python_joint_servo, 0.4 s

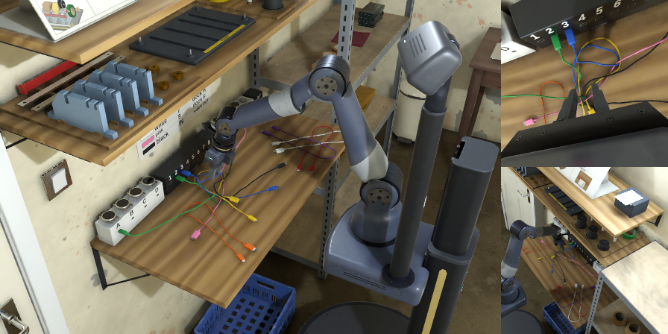R joints -12 33 84 -5 46 17, 573 95 1008, 29 -1 -96, -3 -100 0, 29. Torso joints 528. Base. Camera -216 1256 2085, 39 -69 -60, -88 -48 -1
arm.servo_j([-0.210, 0.579, 1.471, -0.093, 0.810, 0.300])
arm.gripper.move(0.029)
torso.move(0.528)
base.move(0.000, 0.000, 0.000)

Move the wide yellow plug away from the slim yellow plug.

arm.servo_j([-0.230, 0.512, 1.601, -0.047, 0.885, 0.310])
